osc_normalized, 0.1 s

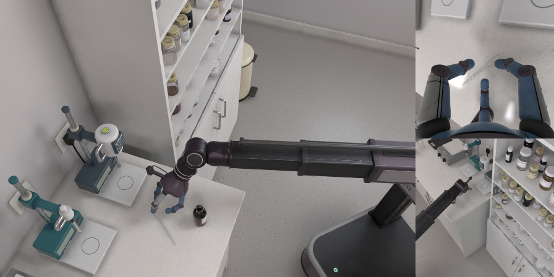R 889 -358 970, 58 7 -81, -73 -41 -55, 44, tips 0 -30 147, 26 15 147, -26 15 147. Camera 966 213 2139, -23 -52 -82, -91 42 -1

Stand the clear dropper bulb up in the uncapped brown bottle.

[0.011, -0.008, -0.014, 0.032, 0.018, -0.074, 0.38, 0.000, 0.000, 0.000, 0.000, 0.000, 0.000, 0.000, 0.000, 0.000]
